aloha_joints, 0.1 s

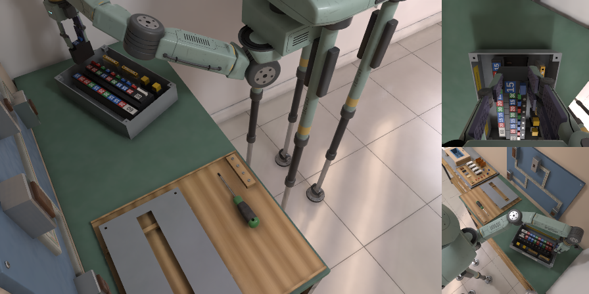R joints 15 115 91 57 68 103 -3, 660 -442 180, 0 0 -100, -94 -33 0, 39. Torso joints 561. Base. Camera 792 679 923, -32 -51 -80, -84 54 -1
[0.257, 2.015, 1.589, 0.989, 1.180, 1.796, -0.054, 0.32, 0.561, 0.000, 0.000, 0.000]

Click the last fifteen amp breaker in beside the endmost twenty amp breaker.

[0.254, 2.014, 1.589, 0.993, 1.180, 1.795, -0.054, 0.25, 0.561, 0.000, 0.000, 0.000]
